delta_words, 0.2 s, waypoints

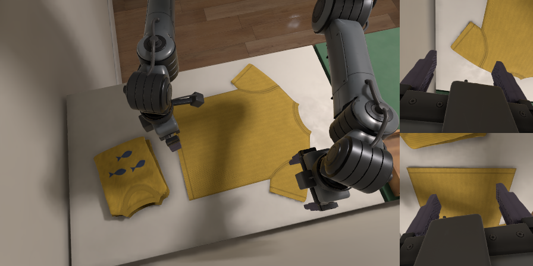R -105 591 216, 0 100 1, -44 -1 90, 94. L 225 570 74, 0 100 0, -21 0 98, 94. Base. Camera 764, -3 94 33, 100 3 0

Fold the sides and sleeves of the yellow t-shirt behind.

R right 2 down 21 near 6 cw 2 L right 1 tipaway 0 B500500500
